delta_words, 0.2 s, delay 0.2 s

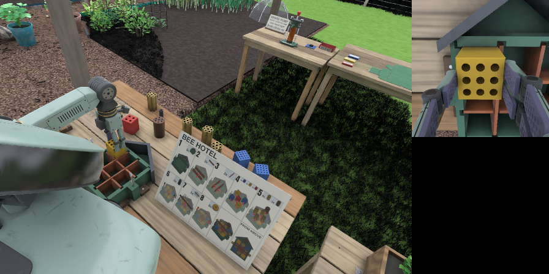R -301 689 668, 0 100 -1, 78 -1 -63, 54. Base. Camera 821, 7 68 73, 99 -10 0

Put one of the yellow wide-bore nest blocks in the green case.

R left 1 down 31 tipaway 0 close 5 B500500500
